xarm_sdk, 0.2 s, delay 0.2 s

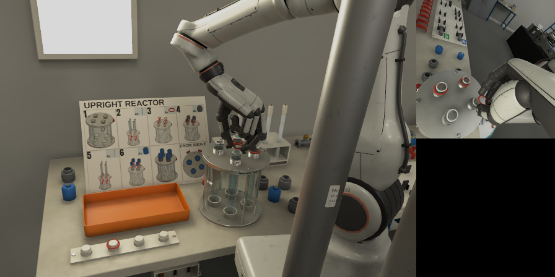R 390 149 252, 0 0 -100, -39 -92 0, 21, tips 22 45 176, 33 87 178, 9 88 177, -14 58 87, -30 57 79. Base. Camera -405 374 642, 89 -16 -42, -15 -99 7
arm.set_servo_cartesian([389.7, 148.9, 251.9, -179.9, -0.1, -22.7])
arm.set_gripper_position(129)
arm.move_thumb(21.6, 45.3, 175.7)
arm.move_index(33.4, 86.9, 177.6)
arm.move_middle(8.8, 87.6, 177.1)
arm.move_ring(-14.0, 58.4, 87.2)
arm.move_little(-30.3, 56.8, 79.0)
base.move(0.0, 0.0, 0.0)

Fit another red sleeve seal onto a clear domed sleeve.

arm.set_servo_cartesian([398.5, 146.2, 233.6, -180.0, -0.1, -22.7])
arm.set_gripper_position(117)
arm.move_thumb(20.6, 46.2, 175.8)
arm.move_index(33.3, 86.1, 177.4)
arm.move_middle(8.8, 87.2, 177.1)
arm.move_ring(-14.1, 58.6, 86.6)
arm.move_little(-29.6, 57.2, 78.5)
